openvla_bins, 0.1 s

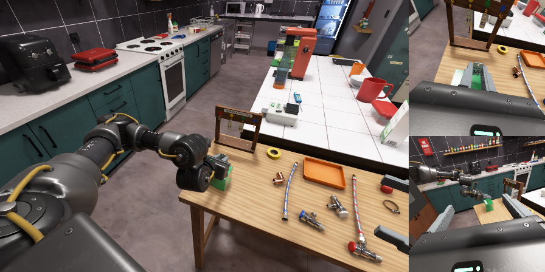R 320 120 323, -78 -34 53, 62 -54 56, 110. L 66 83 686, 46 -15 88, 87 30 -40, 19. Camera 615, 0 -78 -63

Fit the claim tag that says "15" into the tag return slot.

128 128 128 128 128 128 255 125 131 127 130 128 127 0
